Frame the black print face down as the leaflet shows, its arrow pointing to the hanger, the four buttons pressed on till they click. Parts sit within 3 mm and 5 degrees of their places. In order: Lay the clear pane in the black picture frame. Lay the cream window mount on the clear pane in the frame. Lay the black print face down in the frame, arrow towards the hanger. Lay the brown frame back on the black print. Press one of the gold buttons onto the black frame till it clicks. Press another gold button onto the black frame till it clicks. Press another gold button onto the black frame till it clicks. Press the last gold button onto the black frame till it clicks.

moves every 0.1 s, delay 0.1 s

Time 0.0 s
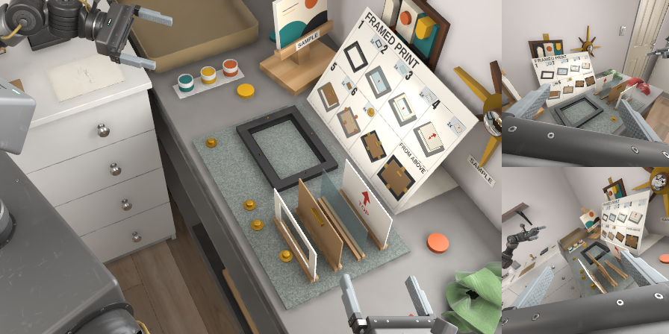C553 R554721357485514598596527511110e525713236 L455712491596516479476519405110e335725479

hold
R500497500 L500497500
R500490500e500491500 L500490500e500491500
R500481500e500482500 L500482500e500482500
R499477500e500477500 L499477500e500477500
R499479500e500478500 L499479500e500478500
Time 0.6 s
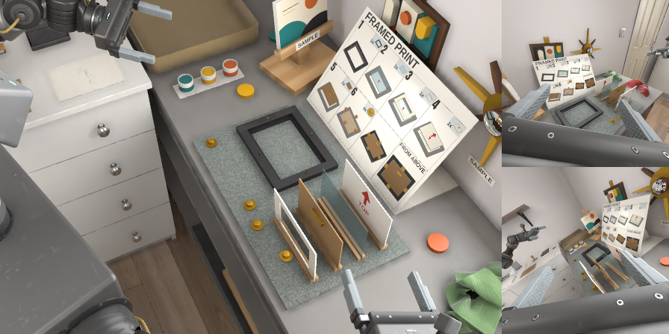C553 R554715357485514598596527511110e525709236 L455707491596516479476519405110e335721479

R500486500e500484500 L500486500e499484499
Re500492500
hold
R500500500
hold
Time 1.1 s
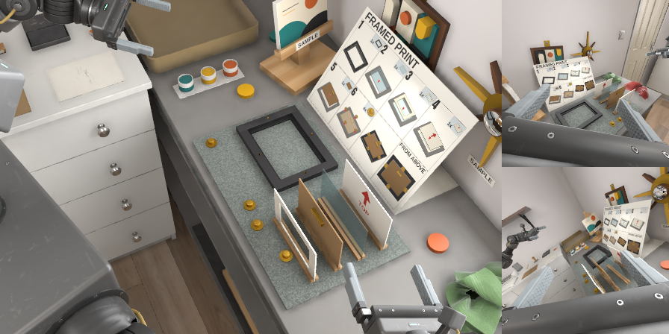C553 R554711357485514598596527511110e525703236 L455702491596516479476519405110e335715479

hold
hold
L500499500 B507500494
B520500483
B536499469
R505503502 L506503503 B548498459
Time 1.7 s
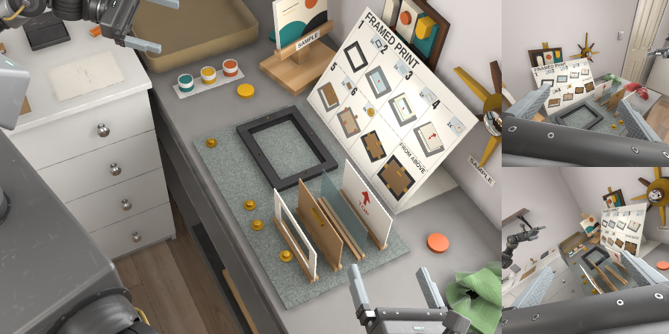C553 R557710355488514598596527508110e526703236 L462701493596516476473520406110e341714483

B553498454
L504501500 B552498456
B544498463
B532499473
L495498498 B515500488
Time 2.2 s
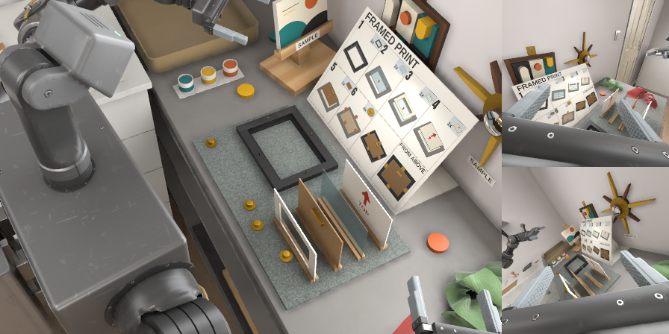C553 R581711348504514599596528492110e528703235 L511703499590516461458519411110e390715510

R497498500 L494498499
hold
hold
hold
hold
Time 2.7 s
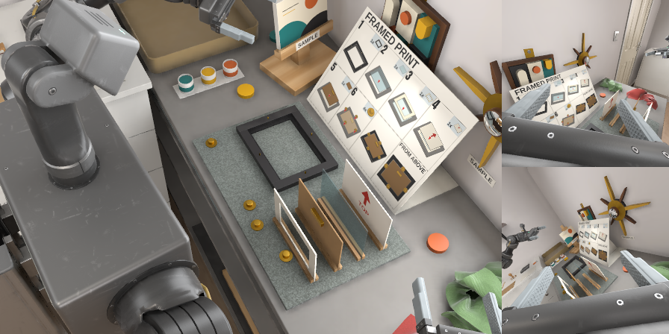C553 R580710348504514599596527492110e529703235 L510702499590516460458519411110e391714511

hold
hold
hold
hold
hold
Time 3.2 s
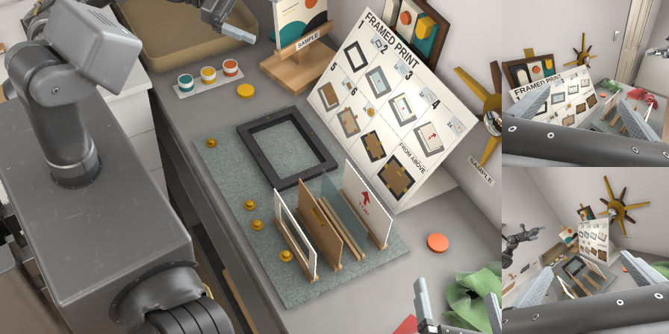C553 R580711348504514599596527492110e529703235 L510702499590516460458519411110e391715511

L501513498500501504500
L500528494501502508500
L501542492502502512500
L501551491502502514500
L502555490502503516500
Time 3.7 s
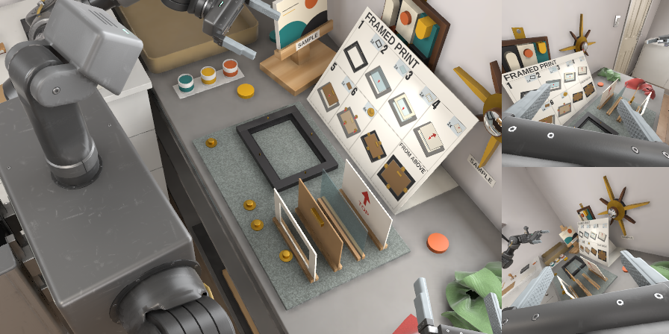C553 R581711348504514599596527492110e529703235 L511718496586530458453514413110e393715511

L501556489502503517500
L501556489502503517500
L500554489502503516500
L500546491502503514500
L500535494501502511500
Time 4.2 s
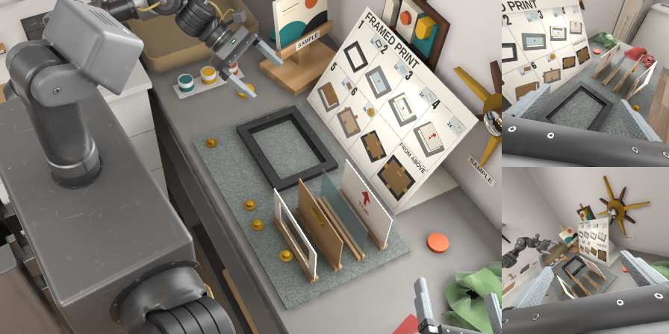C553 R581711348504514599596527492110e529703235 L511743491573552455446503416110e400718511

L500520496501501506500
hold
hold
hold
hold
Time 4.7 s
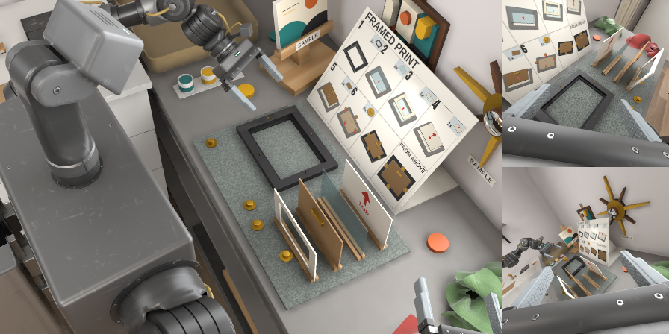C553 R581711348504514599596527492110e529703235 L511750490568557455445500417110e404720511

L507506492500504500460
L514512482500508500460
L521518472499513500460
L526521467499515500460
L529524463500517500460
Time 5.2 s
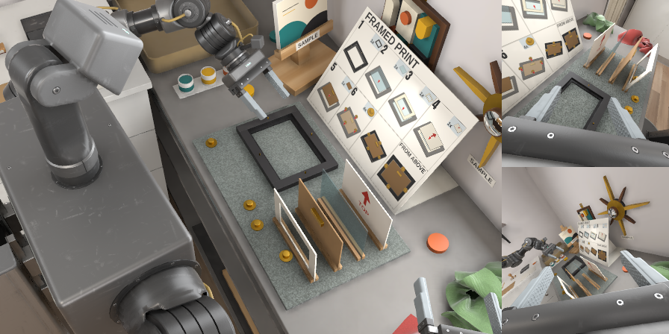C553 R581711348504514599596527492110e529703235 L518755482562557446434500425071e412723510

L529524463500517499469
L528524462500517499500
L527524463499516500500e551499487
L526524465497514498500
L524524468495512497500
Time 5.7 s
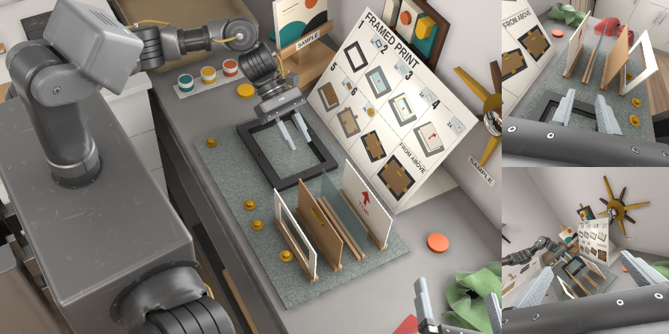C553 R581711348504514599596527492110e529703235 L534769461543554428414500449034e443727503

L518522472492508495500
L513518478490504494500
L507515485490501495500
L505510490492500496500
hold
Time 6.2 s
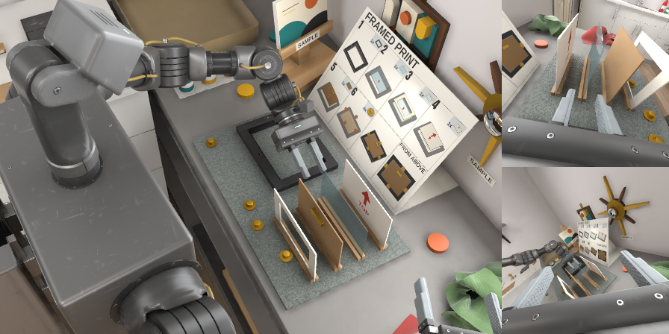C553 R581711348504514599596527492110e529703235 L540777451540540418410500456034e453731495

L501502498498499499500
hold
hold
hold
L503502493e502498501
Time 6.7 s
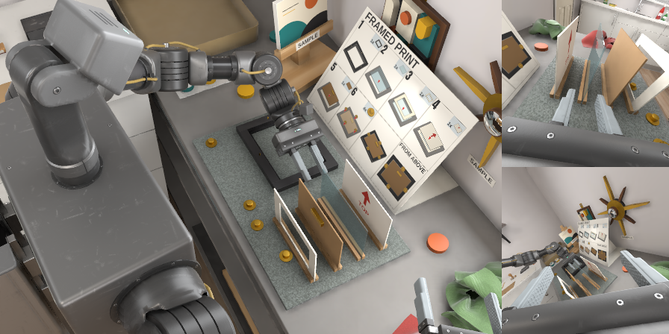C553 R581711348504514599596527492110e529703235 L541778450541537417411500455034e453733494

L506505487e504498500
L507506483500501500500e507501495
L507507483
L507507484
L505506487
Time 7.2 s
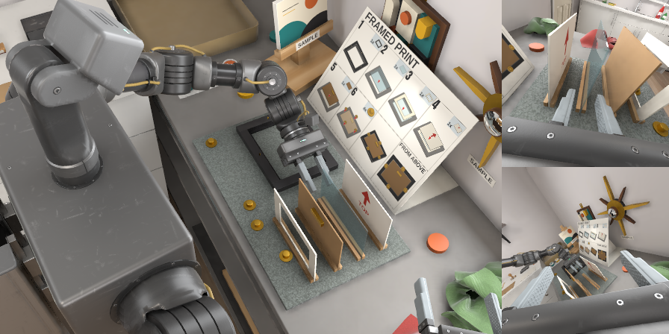C553 R581711348504514599596527492110e529703235 L544781443541537417410500456034e456733492

L503503492
hold
hold
L500500500501500500467
hold
hold
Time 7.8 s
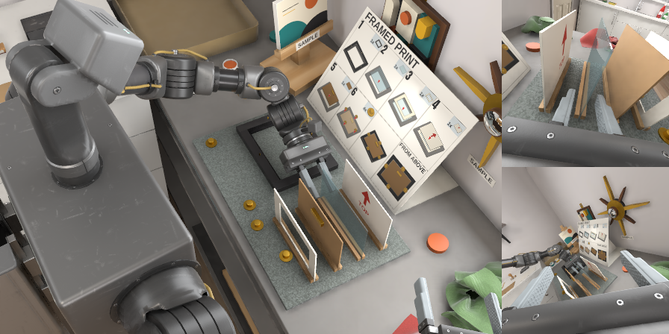C553 R581711348504514599596527492110e529703235 L545782440541538417410500456034e457734490

hold
hold
hold
hold
hold
L499486502
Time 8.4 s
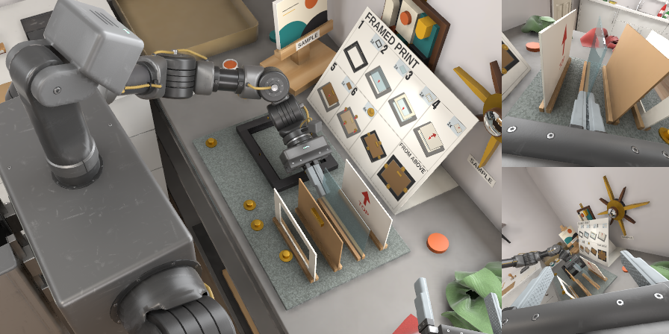C553 R581711348504514599596527492110e529703235 L545782440541538417410500456002e457734490

L497473505500500502500
L490467519502499506500
L482469533505498510500
L476472544507498512500
L474475547507498514500
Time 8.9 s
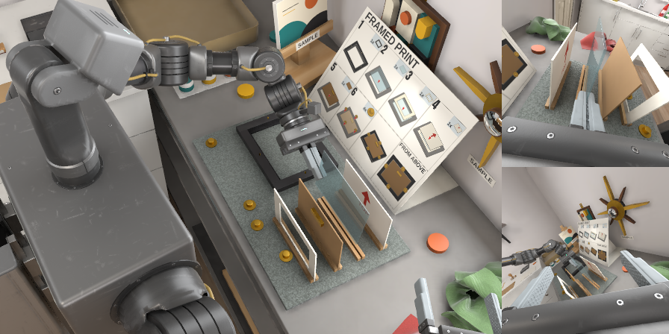C553 R581711348504514599596527492110e529703235 L540770449538546420411494454002e451725500

L473477548507498515500e491456527
L474476547507498515500e492448526
L473476548507498515500e494442524
L474477546507498516500e498444516
L478480539506495517500e500451510
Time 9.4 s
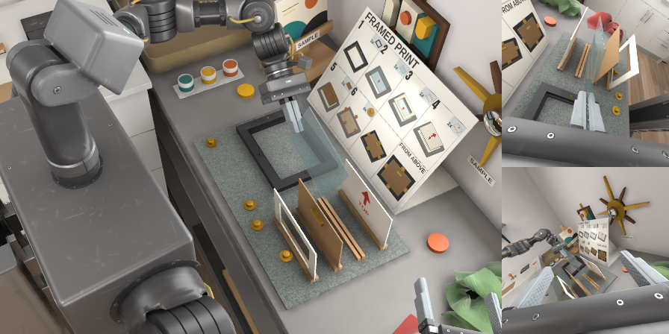C553 R581711348504514599596527492110e529703235 L526758474527564428417477449002e447700512

L483485529504493517500e503460505
L490491517502491517500e507470501
L495494509501489517500e509477499
L498496503500489517500e511480496
L498496502500489517500e512481495
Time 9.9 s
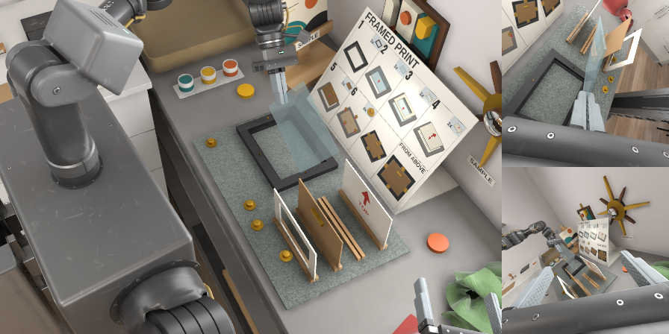C553 R581711348504514599596527492110e529703235 L520752485516574435436457436002e450684513

L497497503500489517500e512482494
L497496503500488517500
L497496503500488516500e511485495
L497497503500489516500e514483493
L497497503500489516500
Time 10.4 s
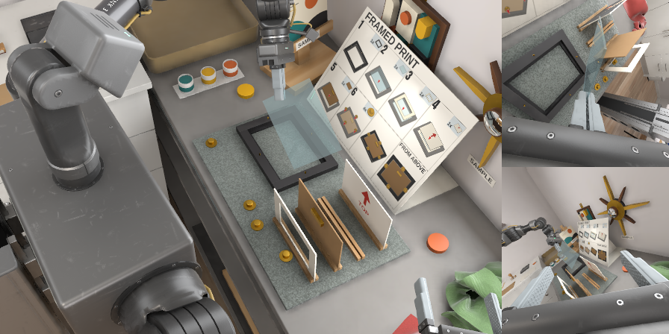C553 R581711348504514599596528492110e529703235 L519750486507577437462443427002e455678511

L497497503500488516500e513488491
L497496503500488516500
L497496503500489517500
L497498502500489517500e520492487
L498501501500490515500
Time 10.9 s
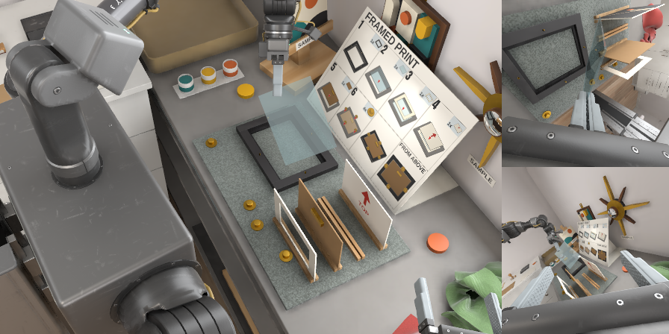C553 R581711348504514599596527492110e529703235 L517749488497578437496437423002e463672506

L499509499500492512500
L501516498501495509500
L501513498
hold
hold
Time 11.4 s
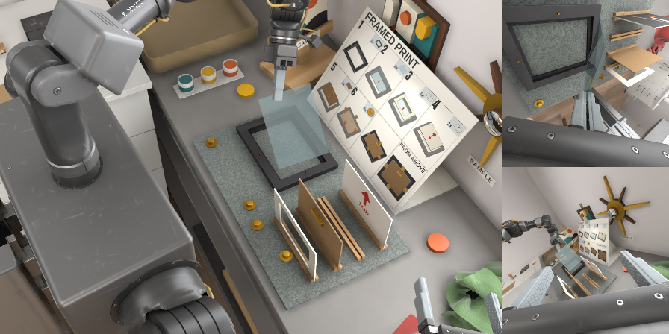C553 R581711348504514599596527492110e529703235 L517753487490577437517439423002e471674501

hold
hold
L499504499498499501500
L498508499498498502500
L496511500499500501500
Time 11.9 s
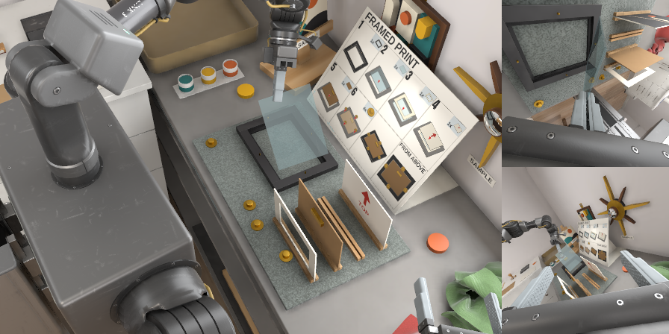C553 R581711348504514599596527492110e529703235 L517753487490577436518438423002e471674501

L496510501501503498500
L495508499500502498500
L497504497499498501500
L499502495498494505500
L502502493497491507500
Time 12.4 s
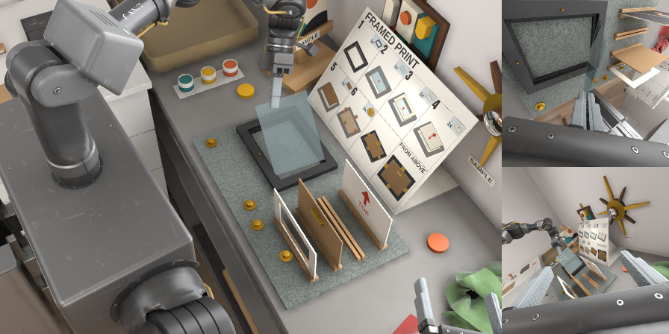C553 R581711348504514599596527492110e529703235 L515758486490576436519438424002e470678502

L504503492496491507500e502505499
L503503494497492506540e501504499
L501501497498495504540e501502499
L500500499499498501540
L500501500500500500540
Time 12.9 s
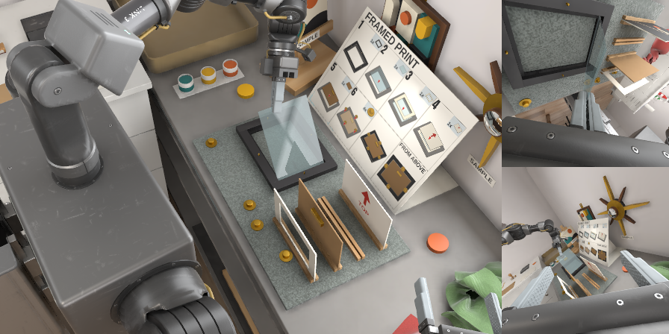C553 R581711348504514599596527492110e529703235 L516759484491572431535437430013e471680501

L500500500500500500540
L500500500500500500536
L500499500
hold
L500501500500499499500
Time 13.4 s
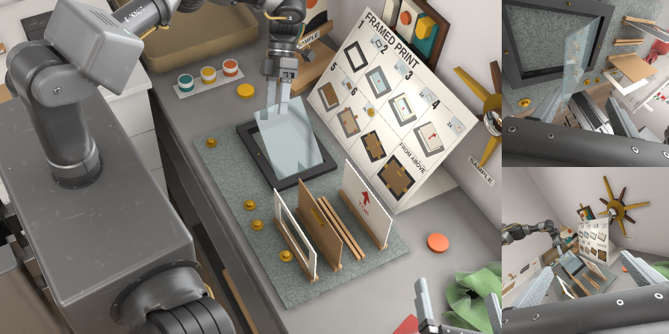C553 R581711348504514599596527492110e529703235 L516759484491572431535437430070e471680501

L499506503500496495500
L497511508500492490500
L495515512500490487500
L496518514500489486500
L497522513500488486500
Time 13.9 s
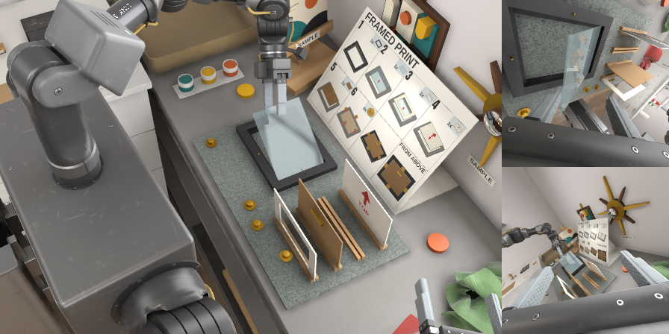C553 R581711348504514599596527492110e529703235 L515764487509572431533433434070e452688512

L498523511500488487500
L498524510500488487500
L498523508500488487500
L498521507500487487500
L498516505500488489500
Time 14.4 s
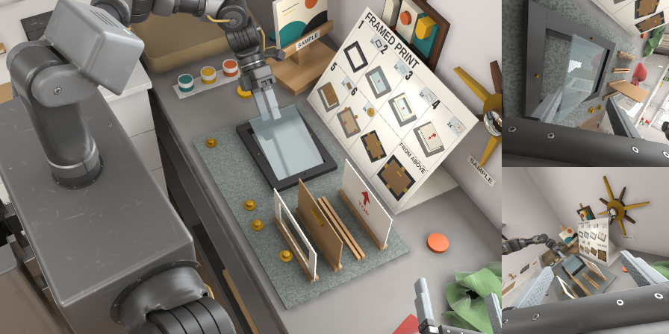C553 R581711348504514599596527492110e529703235 L515775492535568435530426439071e434699516

L497509507500492493500
L495503510
L494501512
L492500512
L492494511
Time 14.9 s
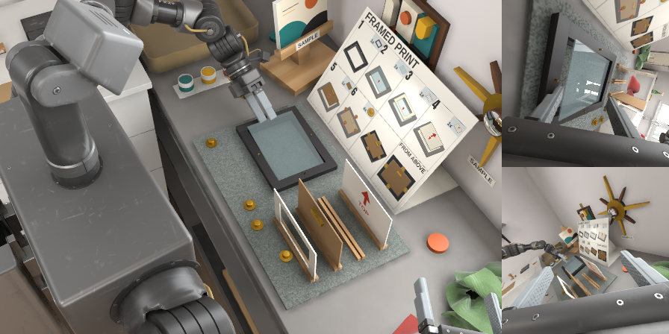C553 R581711348504514599596527492110e529703235 L513779496550563440529423443070e424704517

L493488509
L496490504
L499495501
hold
hold
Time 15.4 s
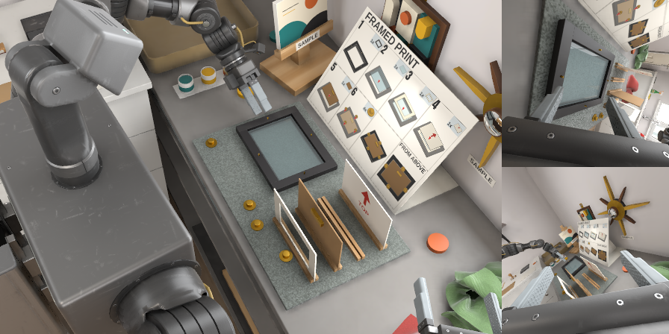C553 R581711348504514599596527492110e529703235 L510776500550563440529423443070e421702517

hold
L500498494501503497463
L500495488503506493500
L500493481505510490500
L500492478506512489500
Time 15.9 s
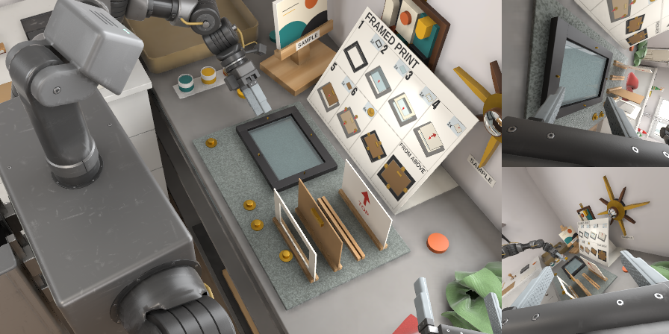C553 R581711348504514599596527492110e529703235 L510775498550562439523423440058e421702517

L500491475507513488500
L500491475507512488500
L500490475507513488500
L500490476507513488500
L500490476507513487500
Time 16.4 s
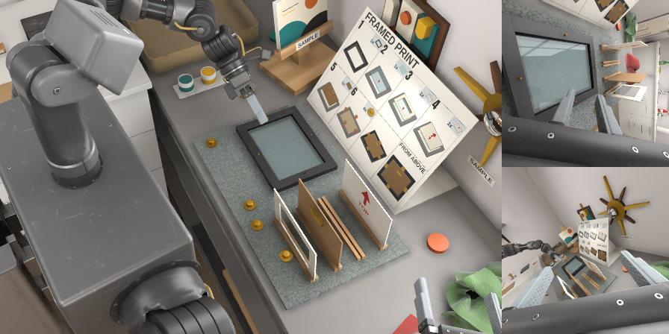C553 R581711348504514599596527492110e529703235 L510771485549559436493430429033e418701518

L500491475506513487500
L500492475506513488500
L500494476507512488500
L500497476507512487500
L500500476507513487500e507499500
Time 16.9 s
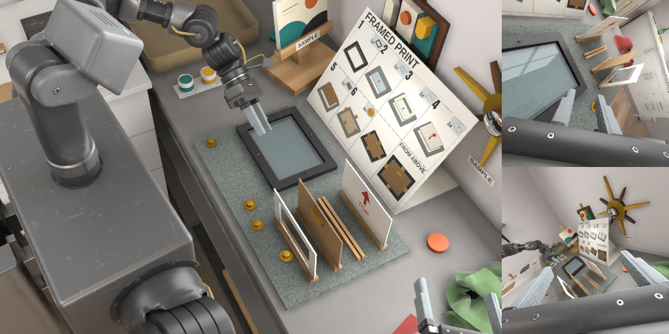C553 R581711348504514599596527492110e529703235 L510766473547557432463443426033e418700518

L500503477506513488500
L500504478506513488500
L500505477507513488500
L499505477507513488500
L499505477507513488500
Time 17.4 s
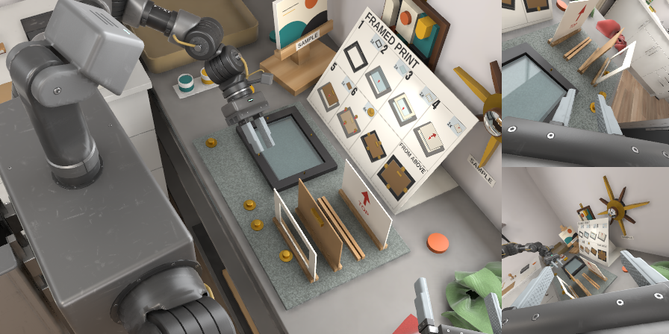C553 R581711348504514599596527492110e529703235 L510768461543556429436464432033e422701518

L499506478507512488500
L500505477507512488500
L500506477506513488500
L501508476504512487500
L502510475501510487500
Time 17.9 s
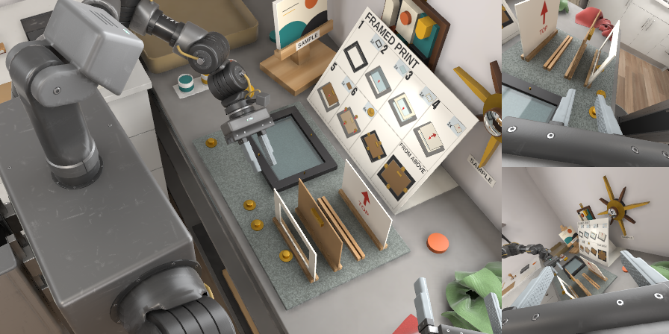C553 R581711348504514599596527492110e529703235 L510771448538555426415489448033e429705516

L505513476496507488500
L506515479491504491500
L506514484490501493500
L506510489491500495500
L503505495
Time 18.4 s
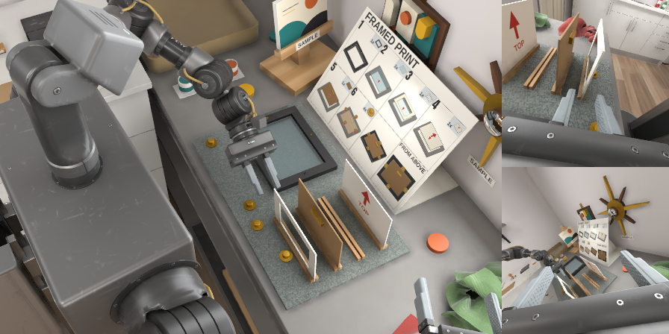C553 R581711348504514599596527492110e529703235 L513778437540541418410500456033e432716511

hold
hold
hold
L503503494
L506506487
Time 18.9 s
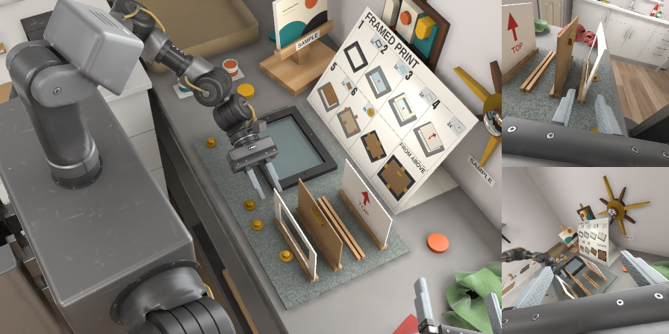C553 R581711348504514599596527492110e529703235 L514778436541538417410500456033e432717511

L508507482
L508507483
L507506485
L506505487
L503504492
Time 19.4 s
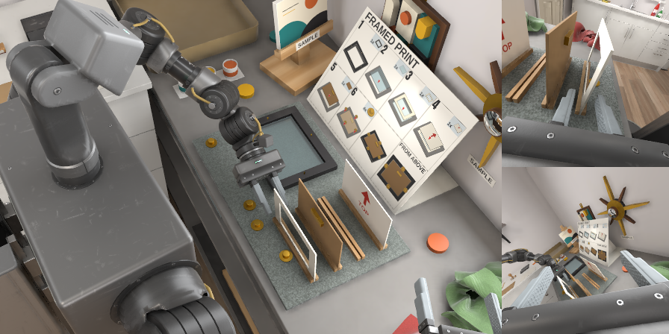C553 R581711348504514599596527492110e529703235 L517782428541538417410500456033e437721508

L501502497
hold
L500499501500500500467
hold
L500500500
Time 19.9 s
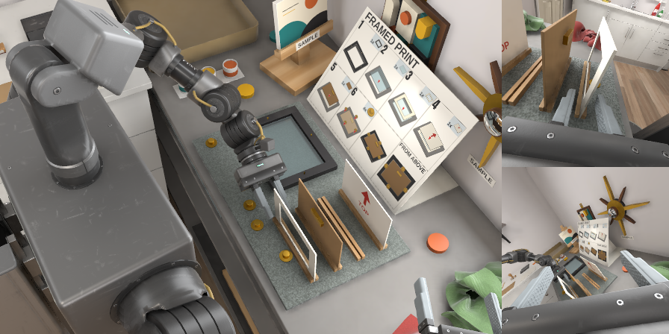C553 R581711348504514599596527492110e529703235 L518782427541538417410500456028e438722507

hold
hold
hold
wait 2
L499486501
L497473505500500501500
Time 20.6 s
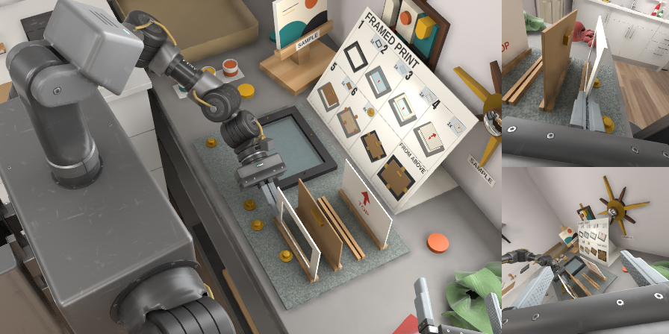C553 R581711348504514599596527492110e529703235 L518782427541538417410500456002e438722507

L490467518502499505500
L482469533505498509500e482461520
L477473543507498513500
L475475547507498515500
L474477547507499515500
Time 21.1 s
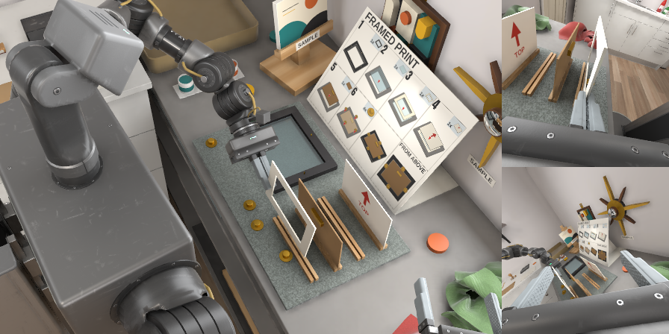C553 R581711348504514599596527492110e529703235 L512768439538547421412493453002e431707515

L473477547507499515500
L473476549508498516500
L475477547507497516500
L483480541506496517500
L493485534504494518500
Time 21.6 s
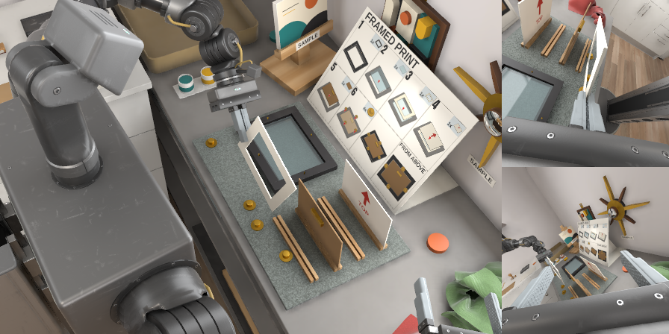C553 R581711348504514599596527492110e529703235 L498756463526566429418476448002e420689520

L504490524502491518500
L511495516501489518500
L514497512501489517500
L515497511500489517500
L515496511500489517500
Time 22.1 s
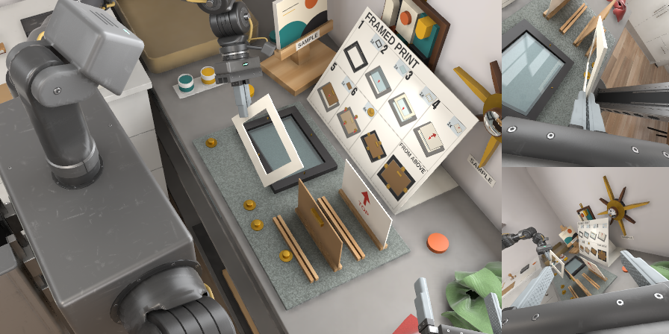C553 R581711348504514599596527492110e529703235 L500752475514575435441454434002e430681519

L514497511500489517500e530490493
L514497511501489517500e530489493
Re500500500 L514496511501489516500e530490491
L514496511501488516500
L514496511500488516500e532488488
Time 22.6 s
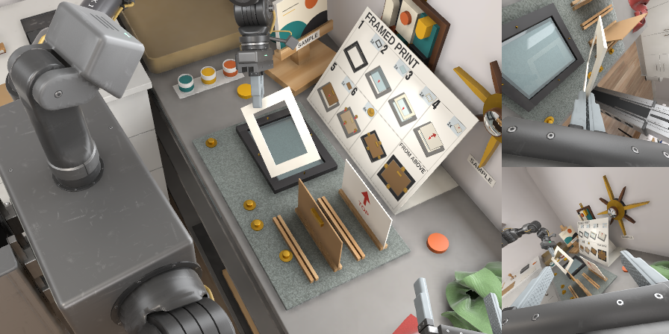C553 R581711348504514599596528492110e529704235 L507750480504577437468441426002e442678516

L513498510500489517500e536485485
L514496510500489516500e537482480
L514498510501489516500e538488478
L513501509501490515500e538493476
L509510505501492513500e532501479
